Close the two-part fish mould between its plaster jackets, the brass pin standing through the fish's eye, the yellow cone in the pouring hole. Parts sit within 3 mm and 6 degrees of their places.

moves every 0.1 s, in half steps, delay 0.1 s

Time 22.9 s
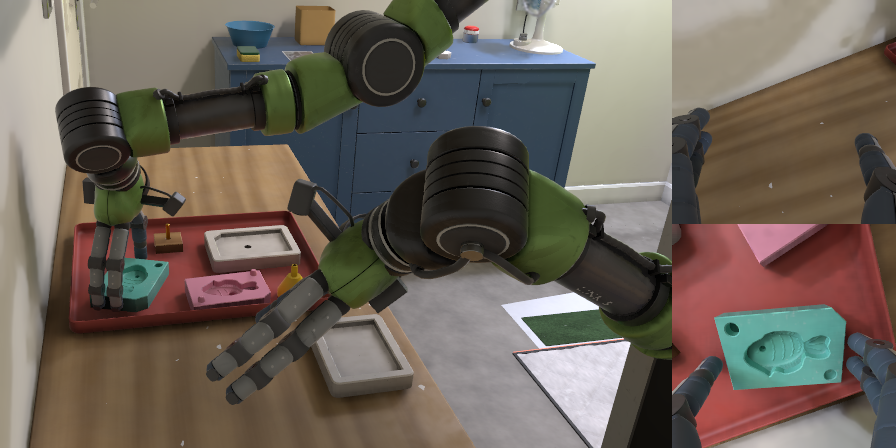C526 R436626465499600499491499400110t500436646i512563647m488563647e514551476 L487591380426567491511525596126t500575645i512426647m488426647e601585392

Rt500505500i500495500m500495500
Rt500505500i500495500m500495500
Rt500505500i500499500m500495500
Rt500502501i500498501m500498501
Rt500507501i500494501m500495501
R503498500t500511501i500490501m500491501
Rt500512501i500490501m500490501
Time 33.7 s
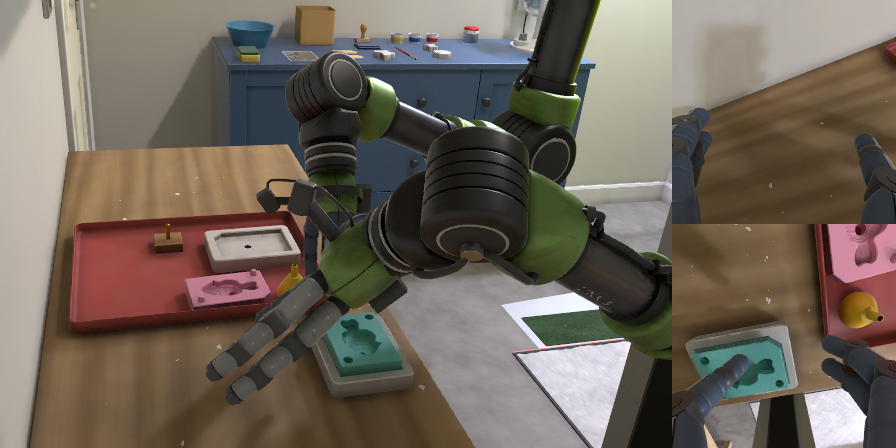C526 R500614447501600503484497599059t500463646i512539647m488539647e570584496 L487591380426567491511525596126t500575645i512426647m488426647e601585392

R430488563507516498500t500512500i500488500m500488500
R430488563506516499500t500512500i500487500m500487500
R432488564504514498500t500512500i500487500m500487500
R432486564504514498500t500506500i500492500m500494500
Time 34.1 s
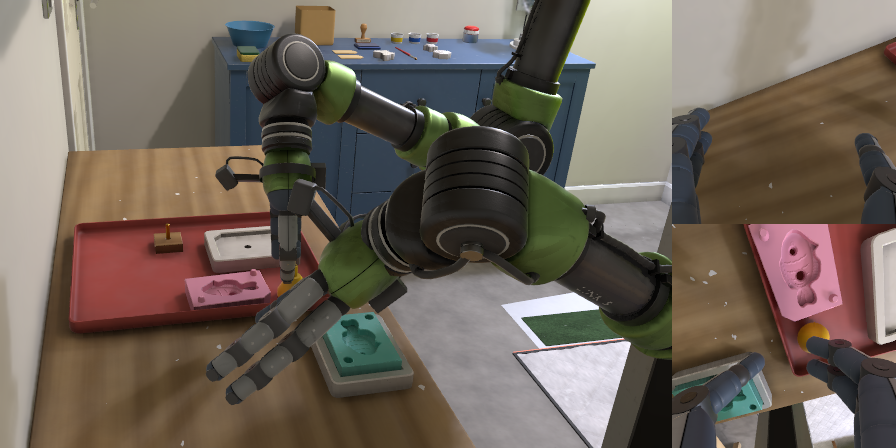C526 R487612459503600506494494600030t500477646i512525647m488524647e561583496 L487591380426567491511525596126t500575645i512426647m488426647e601585392

R432486564506516499500t500504500i500494500m500494500
R433488562506516499500t500503499i500497499m500497499
R432488561506516499500t500507498i500495498m500494498
R430488563504514498500t500502499i500497499m500498499
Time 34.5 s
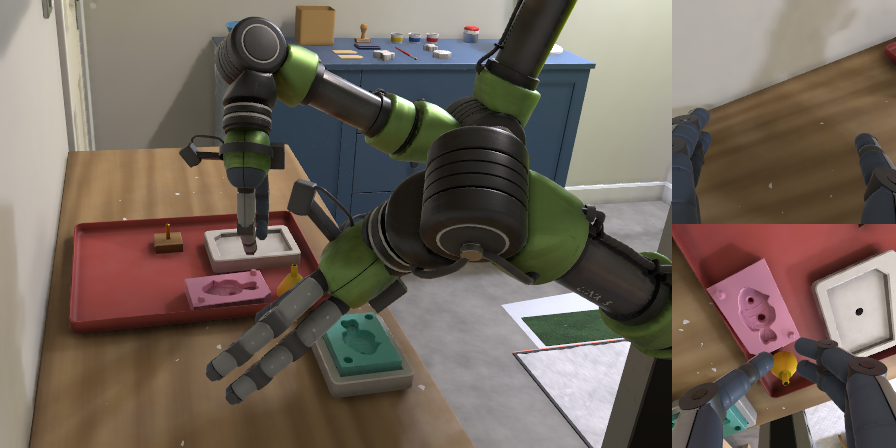C526 R475610470505599509503491600017t500483645i512517647m488517647e552580497 L487591380426567491511525596126t500575645i512426647m488426647e601585392

R430486563504514498500t500499500i500499500m500499500
R432486564507514498500t500497501
R433486562507516498500
R433488562506516499500
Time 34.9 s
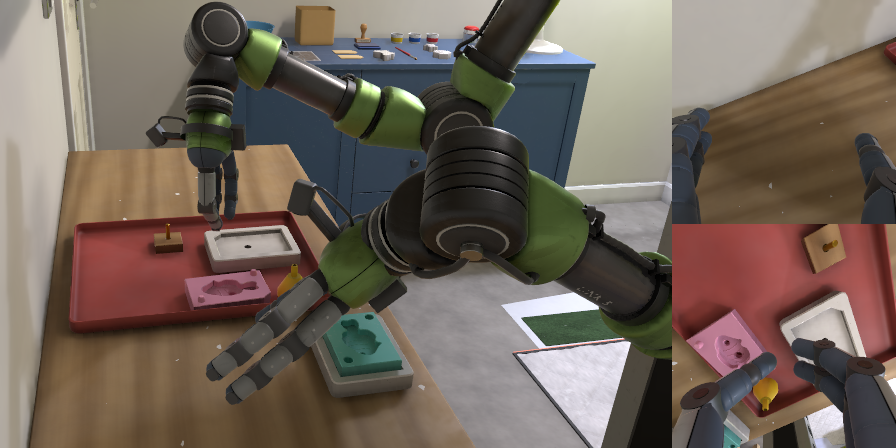C526 R462608481508599511511488599015t500484645i512516646m488516646e541575499 L487591380426567491511525596126t500575645i512426647m488426647e601585392

R434490561504516498500
R438494556504514498500
R448502549504512498500
R458510539504508501500
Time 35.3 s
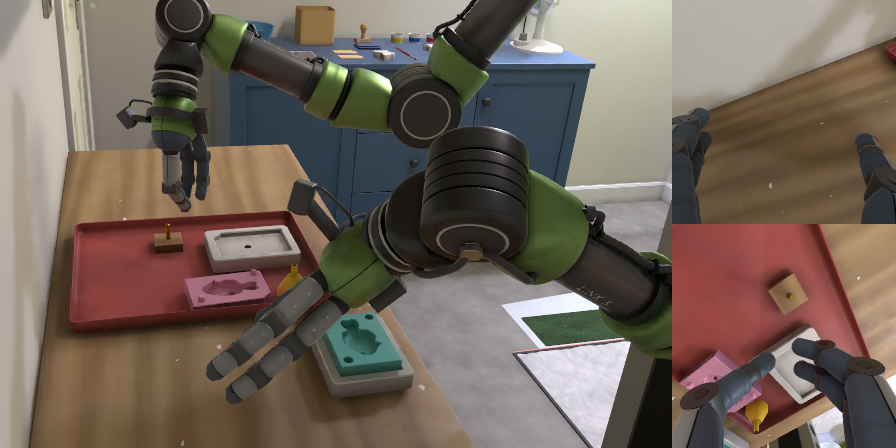C526 R450607491511599512520485597015t500483645i512516646m488516646e531570502 L487591380426567491511525596126t500575645i512426647m488426647e601585392

R471514528503506502500
R482516517502504501500
R492516507
R498514503
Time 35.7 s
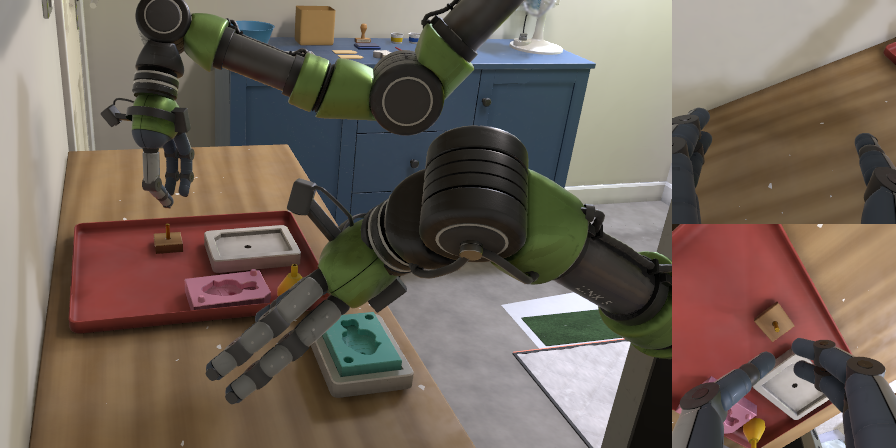C526 R445609496512598513524484596015t500483645i512516646m488516646e528568503 L487591380426567491511525596126t500575645i512426647m488426647e601585392

R502508501
hold
hold
hold
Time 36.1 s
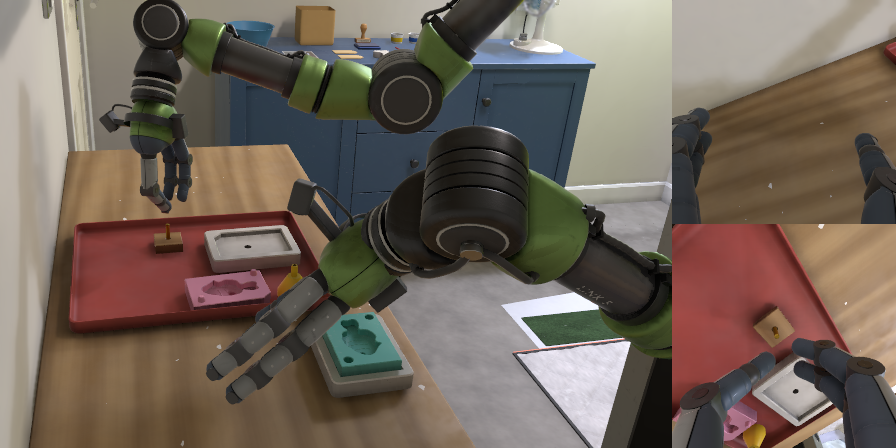C526 R445611496512598514524484596015t500483645i512516646m488516646e528568503 L487591380426567491511525596126t500575645i512426647m488426647e601585392

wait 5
R504506498
R504516498
R504530498
R503538500
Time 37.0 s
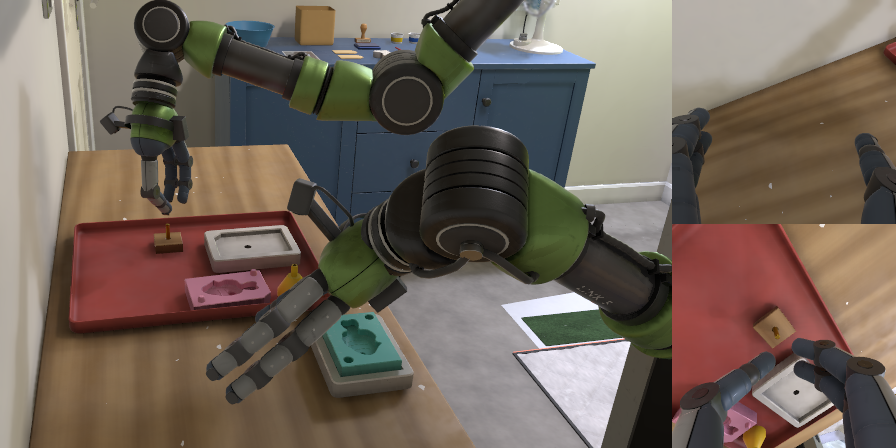C526 R445613496512598514524484596015t500483645i512516646m488516646e529568503 L487591380426567491511525596126t500575645i512426647m488426647e601585392

R503540500
R503536500
R503526500
R503516500
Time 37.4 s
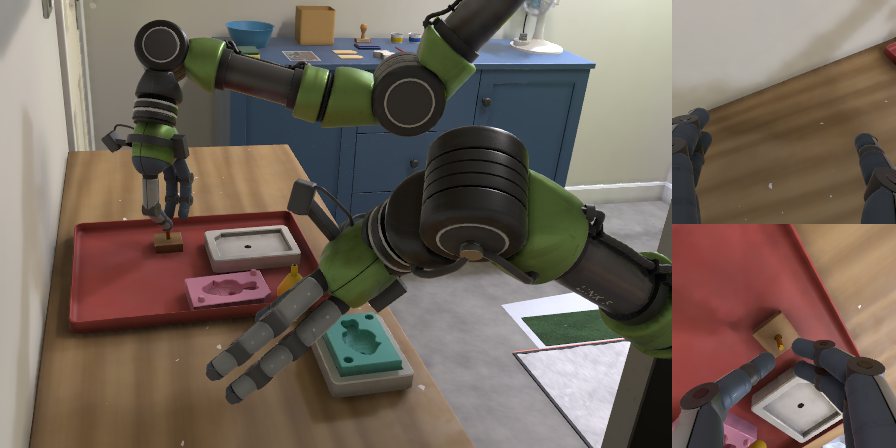C526 R445620496512598514524484596015t500483645i512516646m488516646e529569503 L487591380426567491511525596126t500575645i512426647m488426647e601585392

R503508500
hold
hold
hold
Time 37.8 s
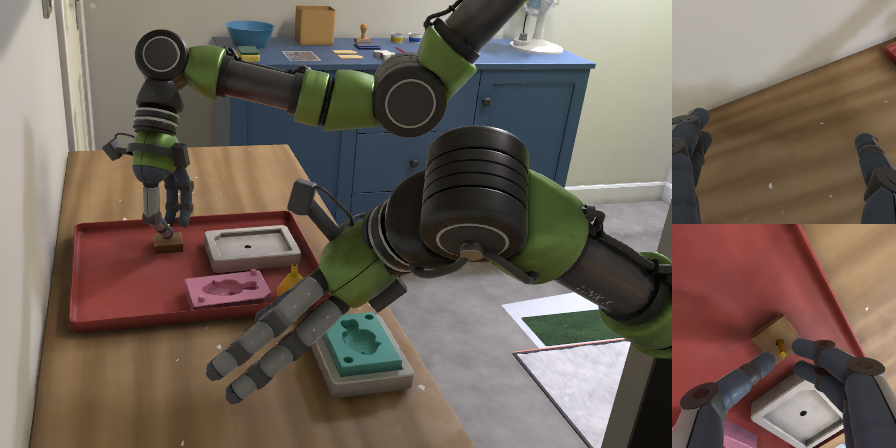C526 R445622496512598514524484596015t500483645i512516646m488516646e529569503 L487591380426567491511525596126t500575645i512426647m488426647e601585392

Rt500504500i500497500m500497500
Ri500496500m500496500
Rt500505500i500496500m500496500
Rt500505500i500496500m500496500
Rt500505500i500496500m500496500
